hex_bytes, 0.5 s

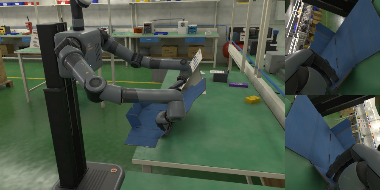R 108 587 1076, 33 83 45, -74 -8 67, 13, tips 16 32 122, 25 60 124, 6 62 124, -13 57 121. L 193 585 1436, 9 83 -55, 96 8 28, 12, tips 16 -34 122, 25 -61 124, 6 -63 125, -14 -58 121. Base. Camera 1413, -1 35 94, 100 2 0

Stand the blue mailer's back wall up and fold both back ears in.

80785E7B280C7EA7AFFFF80984B7E27FD7B97E48007CB7ED7FE7F47FA8067A37B27FB7CD855FEF8008008007FF80C7FA80080D7FA80383D7E7800800800
